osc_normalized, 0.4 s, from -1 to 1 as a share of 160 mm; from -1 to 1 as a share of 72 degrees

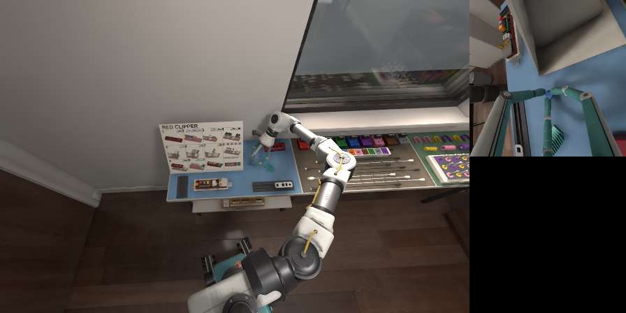R 537 -325 34, -21 54 -82, 30 -76 -57, 12, tips 0 -12 199, 11 6 200, -11 7 200. Base. Head -22 60. Camera 102 -36 1010, 46 -19 -87, -38 -92 0

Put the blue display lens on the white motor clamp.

[-0.119, 0.034, 0.017, -0.198, -0.110, 0.029, 1.00, 0.000, 0.000, 0.000, -0.007, -0.001, -0.001, 0.007, -0.001, -0.006, 0.000, 0.000, 0.000, 0.000, 0.000]
